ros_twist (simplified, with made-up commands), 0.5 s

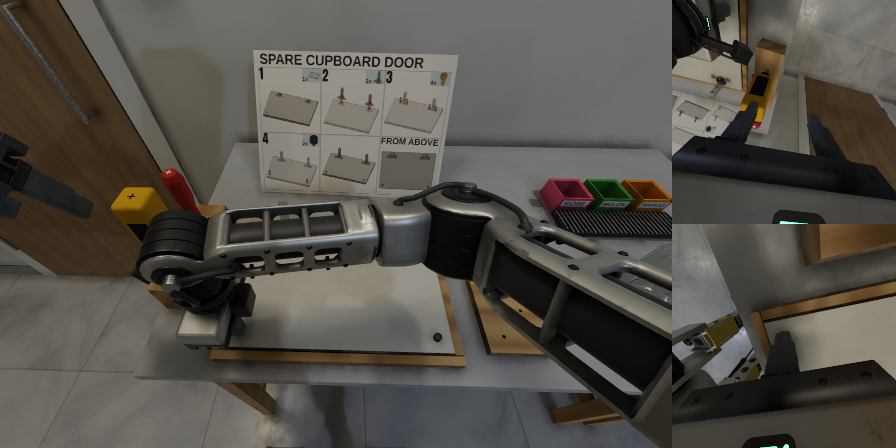R 276 154 885, 0 0 -100, 100 -1 0, 0. L 325 315 1103, 35 0 -94, 0 100 0, 70. Base. Head 0 50. Camera 117 0 1321, 64 0 -77, 0 -100 0

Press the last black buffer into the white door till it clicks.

right_twist: {linear: {x: 0.002, y: -0.002, z: 0.026}, angular: {x: 0.00, y: 0.00, z: 0.00}}
right_gripper: {position: 0.015}
left_twist: {linear: {x: 0.000, y: 0.000, z: 0.000}, angular: {x: 0.00, y: 0.00, z: 0.00}}
left_gripper: {position: 0.070}
cmd_vel: {linear: {x: 0.000, y: 0.000}, angular: {z: 0.000}}
head: {pan: 0.00, tilt: 0.00}
